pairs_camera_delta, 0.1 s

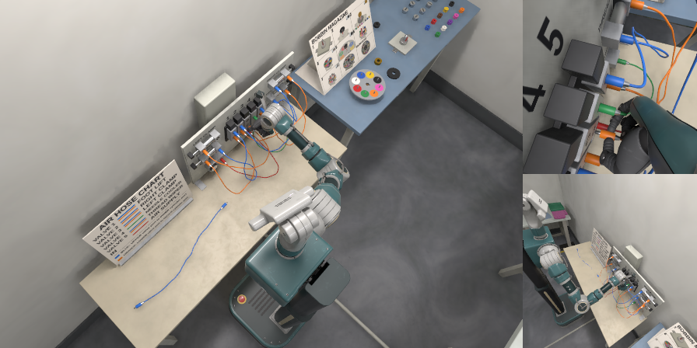R -45 -185 1733, -73 36 58, 55 -20 81, 1, tips 18 35 106, 19 57 108, 7 45 63, -10 44 56, -22 42 50. Base. Camera 1702, 4 -39 -92

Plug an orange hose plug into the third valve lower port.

position x=-6 y=-5 z=+2 rotation rx=+0.1 ry=+1.2 rz=+1.7 grip=-1 thumb thumb_x=+1 thumb_y=+7 thumb_z=-3 index index_x=+1 index_y=-7 index_z=-3 middle middle_x=+0 middle_y=+0 middle_z=+0 ring ring_x=+0 ring_y=+0 ring_z=+0 little little_x=+1 little_y=-1 little_z=+1
